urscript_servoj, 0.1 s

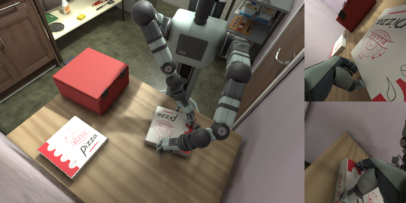R joints 131 1 42 116 5 10 -42, 420 85 46, 5 7 -100, 47 88 8, 81, tips 10 -7 103, 18 89 104, 3 90 105, -10 90 102. L joints 111 -1 1 54 -46 -36 -46, 614 55 36, 5 0 -100, -16 99 -1, 32, tips 13 -17 105, 18 -62 105, 4 -62 105, -11 -62 103. Torso joints 626. Base. Camera 939 41 800, -57 -14 -81, -35 93 8
servoj([2.2946, 0.0243, 0.7312, 2.0171, 0.0916, 0.1762, -0.7396]) # right
rq_move(0) # right
set_thumb([0.010, -0.007, 0.103]) # right
set_index([0.018, 0.089, 0.104]) # right
set_middle([0.003, 0.090, 0.105]) # right
set_ring([-0.010, 0.090, 0.102]) # right
servoj([1.9370, -0.0089, 0.0158, 0.9420, -0.8100, -0.6322, -0.8037]) # left
rq_move(153) # left
set_thumb([0.013, -0.017, 0.105]) # left
set_index([0.018, -0.062, 0.105]) # left
set_middle([0.004, -0.062, 0.105]) # left
set_ring([-0.011, -0.062, 0.103]) # left
set_torso([0.626])
set_base([0.000, 0.000, 0.0000])

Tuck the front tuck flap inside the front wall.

servoj([2.2830, 0.0402, 0.7245, 2.0294, 0.0713, 0.2061, -0.7619]) # right
set_thumb([0.009, -0.006, 0.103]) # right
set_index([0.018, 0.088, 0.104]) # right
set_middle([0.004, 0.088, 0.105]) # right
set_ring([-0.010, 0.090, 0.103]) # right
servoj([1.9536, -0.0139, 0.0079, 0.9704, -0.8076, -0.6146, -0.8017]) # left
rq_move(154) # left
set_thumb([0.014, -0.017, 0.104]) # left
set_ring([-0.011, -0.062, 0.102]) # left
set_base([0.000, 0.000, -0.0002])
